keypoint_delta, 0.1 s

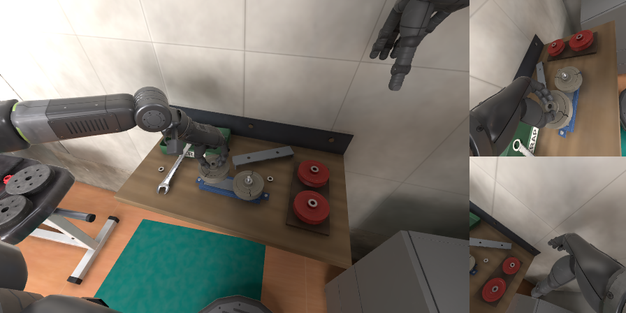R 249 150 341, 0 100 0, 24 0 97, 96, tips 15 -12 123, 21 106 124, 4 106 125, -13 107 122, -28 104 102. L -69 428 377, 0 100 -1, -92 0 -40, 19, tips 15 -30 124, 24 -64 125, 6 -65 125, -11 -43 56, -22 -42 51. Base. Head 14 46. Camera 1414, -1 73 68, 100 2 0

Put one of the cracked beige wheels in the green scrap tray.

R500500500 L497474504514500506487500495t501490497i499504499m500505498r500500500l501501501 B500500500
